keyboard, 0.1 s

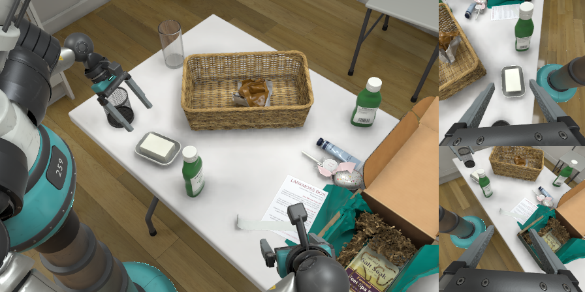R 93 755 334, -7 79 61, 99 0 11, 79. L -256 884 759, 50 83 -26, -48 1 -88, 78. Camera 1029, -4 80 59, 100 4 0

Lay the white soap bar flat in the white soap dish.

L> a2 r6
